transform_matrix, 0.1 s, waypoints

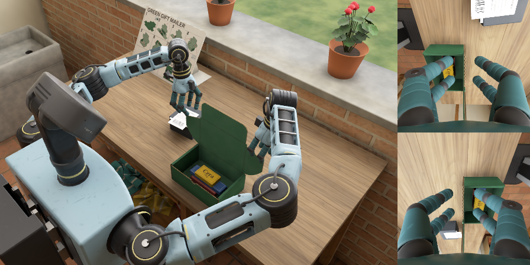R 572 -162 233, 0 16 -99, -100 -2 0, 32, tips 19 -24 131, 19 24 131, -19 24 131, -19 -24 131. L 565 162 232, 0 -16 -99, 100 2 0, 32, tips 19 24 131, 19 -24 131, -19 -23 131, -19 24 131. Base. Camera -116 -549 1045, 52 50 -69, 69 -72 0
right matrix: 0.022 -1.000 0.000 0.572 -0.988 -0.022 0.155 -0.162 -0.155 -0.003 -0.988 0.233; gripper: 0.032; thumb: 0.019 -0.024 0.131; index: 0.019 0.024 0.131; middle: -0.019 0.024 0.131; ring: -0.019 -0.024 0.131
left matrix: -0.020 1.000 0.004 0.565 0.987 0.020 -0.156 0.162 -0.156 0.001 -0.988 0.232; gripper: 0.032; thumb: 0.019 0.024 0.131; index: 0.019 -0.024 0.131; middle: -0.019 -0.023 0.131; ring: -0.019 0.024 0.131
base: 0.000 0.000 0.000

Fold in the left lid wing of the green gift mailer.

right matrix: 0.020 -1.000 -0.001 0.572 -0.988 -0.020 0.151 -0.162 -0.151 -0.002 -0.989 0.213; gripper: 0.024; thumb: 0.019 -0.021 0.131; index: 0.019 0.020 0.131; middle: -0.019 0.021 0.131; ring: -0.019 -0.020 0.131
left matrix: -0.024 1.000 0.006 0.565 0.988 0.024 -0.151 0.162 -0.151 0.002 -0.988 0.212; gripper: 0.024; thumb: 0.019 0.020 0.131; index: 0.019 -0.020 0.131; middle: -0.019 -0.020 0.131; ring: -0.019 0.021 0.131
base: 0.000 -0.001 0.001
